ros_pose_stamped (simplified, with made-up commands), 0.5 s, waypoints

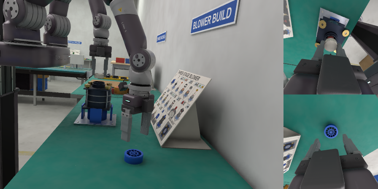R 455 -369 86, -1 0 -100, -71 -70 0, 77. L 302 2 225, 0 0 -100, -99 -12 0, 41. Base. Camera 392 -994 326, 11 98 -18, 99 -10 9
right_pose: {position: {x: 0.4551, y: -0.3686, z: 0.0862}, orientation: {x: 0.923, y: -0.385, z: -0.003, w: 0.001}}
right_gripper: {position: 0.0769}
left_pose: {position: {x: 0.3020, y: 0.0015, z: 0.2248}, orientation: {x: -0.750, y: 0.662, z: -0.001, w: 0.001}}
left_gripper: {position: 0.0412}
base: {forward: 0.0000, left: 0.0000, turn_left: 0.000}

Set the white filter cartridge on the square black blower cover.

right_pose: {position: {x: 0.4550, y: -0.3688, z: 0.0861}, orientation: {x: 0.923, y: -0.385, z: -0.002, w: 0.001}}
left_pose: {position: {x: 0.3022, y: 0.0026, z: 0.2134}, orientation: {x: -0.750, y: 0.662, z: -0.001, w: 0.001}}
left_gripper: {position: 0.0313}
base: {forward: -0.0001, left: 0.0000, turn_left: -0.001}
